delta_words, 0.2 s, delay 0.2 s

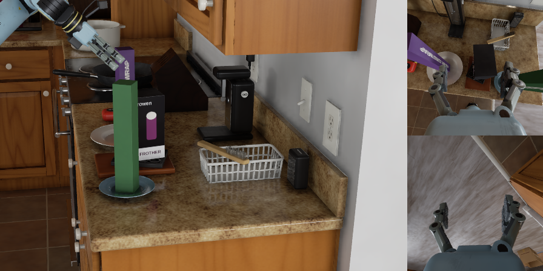R -526 914 1170, 0 100 0, 53 0 85, 104. L -241 447 1877, 68 70 22, 32 -1 -95, 104. Camera 1676, 1 34 94, 100 -2 0

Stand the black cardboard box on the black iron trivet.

R right 0 L left 8 up 19 away 10 tipaway 0
